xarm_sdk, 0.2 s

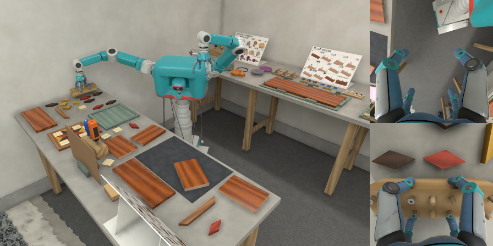R 217 -806 60, 0 1 -100, 20 -98 -1, 80, tips 0 -49 123, 49 0 123, 0 44 123, -44 0 123. L 375 241 350, 1 0 -100, -87 -50 -1, 112, tips 0 63 123, 62 0 123, 0 -63 123, -62 0 123. Base. Camera 2005 524 967, -83 -21 -52, -24 97 -2
right.set_servo_cartesian([217.2, -805.8, 59.9, -179.6, 0.1, 11.4])
right.set_gripper_position(539)
right.move_thumb(0.0, -49.3, 123.2)
right.move_index(49.3, 0.0, 122.9)
right.move_middle(0.0, 44.2, 123.0)
right.move_ring(-44.2, 0.0, 122.9)
left.set_servo_cartesian([375.4, 240.8, 350.4, -179.6, -0.5, -60.2])
left.set_gripper_position(757)
left.move_thumb(0.0, 62.9, 123.4)
left.move_index(62.3, 0.0, 123.1)
left.move_middle(0.0, -62.8, 123.4)
left.move_ring(-62.3, 0.0, 123.1)
base.move(0.0, 0.0, 0.0)

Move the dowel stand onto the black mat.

right.set_servo_cartesian([245.1, -795.8, 102.8, -178.9, -0.2, 11.4])
right.set_gripper_position(441)
right.move_thumb(0.0, -12.7, 113.1)
right.move_index(-6.7, 2.0, 96.9)
right.move_middle(0.0, -7.7, 96.4)
right.move_ring(6.7, 2.0, 96.9)
left.set_servo_cartesian([375.2, 241.7, 350.4, -179.6, -0.5, -60.2])
left.set_gripper_position(760)
left.move_thumb(0.0, 63.0, 123.4)
left.move_index(63.2, 0.0, 123.5)
left.move_middle(0.0, -63.1, 123.5)
left.move_ring(-63.2, 0.0, 123.5)
base.move(0.3, 0.0, 0.0)
